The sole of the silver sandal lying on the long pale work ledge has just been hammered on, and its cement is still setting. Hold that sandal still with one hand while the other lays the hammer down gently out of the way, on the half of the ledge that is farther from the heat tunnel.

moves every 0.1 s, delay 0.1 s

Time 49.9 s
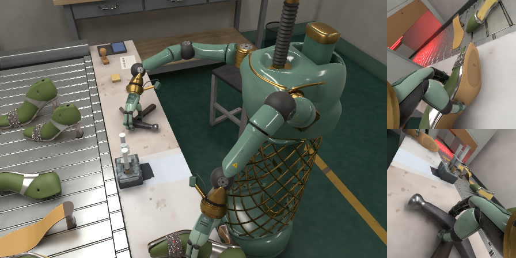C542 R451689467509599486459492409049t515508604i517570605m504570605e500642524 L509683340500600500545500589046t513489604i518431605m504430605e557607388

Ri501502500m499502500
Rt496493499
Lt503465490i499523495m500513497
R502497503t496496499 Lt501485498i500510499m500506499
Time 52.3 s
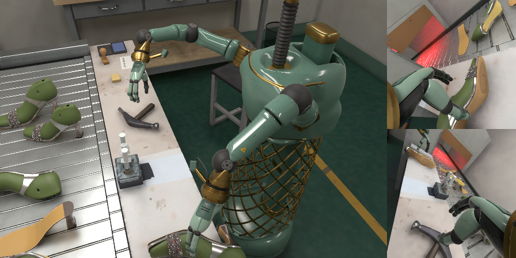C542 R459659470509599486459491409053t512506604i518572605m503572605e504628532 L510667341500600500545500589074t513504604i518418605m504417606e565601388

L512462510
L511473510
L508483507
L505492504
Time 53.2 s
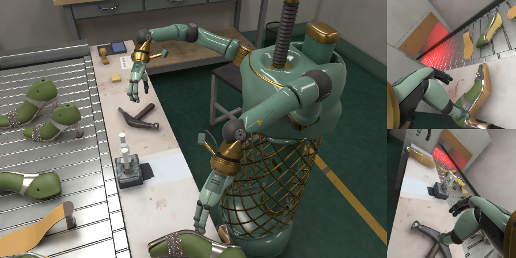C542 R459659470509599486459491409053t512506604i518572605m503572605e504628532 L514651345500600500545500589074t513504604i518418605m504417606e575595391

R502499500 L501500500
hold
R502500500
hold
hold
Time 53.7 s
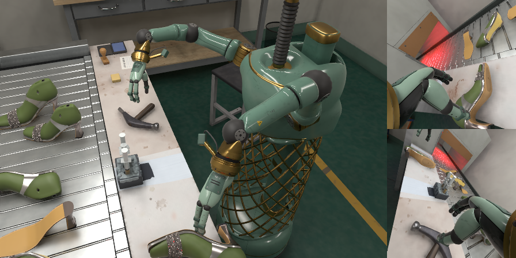C542 R460658470509599486459491409053t512506604i518572605m503572605e504628532 L514651345500600500545500589074t513504604i518418605m504417606e574595391

hold
hold
hold
hold
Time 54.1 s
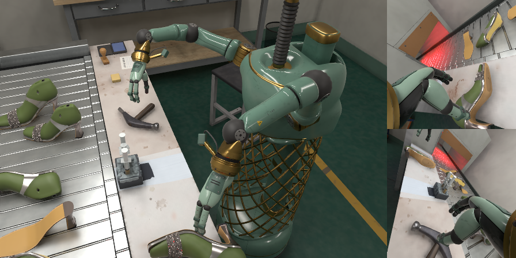C542 R460658470509599486459491409053t512506604i518572605m503572605e504628532 L514651345500600500545500589074t513504604i518418605m504417606e574595391

hold
hold
hold
hold
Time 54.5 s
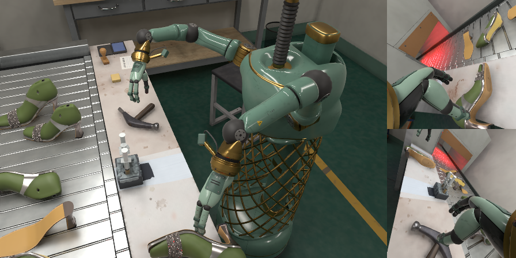C542 R460658470509599486459491409053t512506604i518572605m503572605e504628532 L514651345500600500545500589074t513504604i518418605m504417606e574595391

done
